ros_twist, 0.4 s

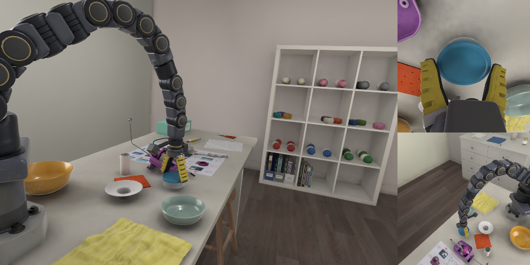R 425 69 786, 0 0 -100, 24 -97 0, 64. Camera 89 -551 1081, 55 81 -22, 84 -55 7

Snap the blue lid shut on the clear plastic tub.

twist: {linear: {x: 0.001, y: 0.002, z: -0.015}, angular: {x: 0.00, y: 0.00, z: 0.00}}
gripper: {position: 0.056}
